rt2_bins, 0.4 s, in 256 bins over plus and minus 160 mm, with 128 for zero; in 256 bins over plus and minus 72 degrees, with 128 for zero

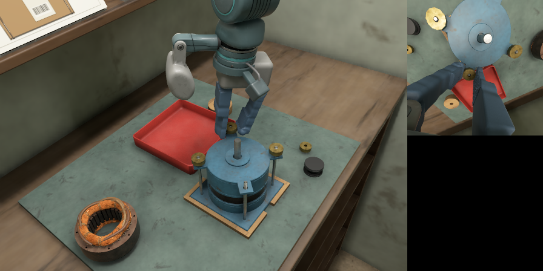R 537 -296 121, 13 5 -99, 89 43 14, 23. Camera 412 180 545, 25 -71 -66, -96 -28 -6

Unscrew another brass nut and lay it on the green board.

0 122 132 128 128 128 214 254
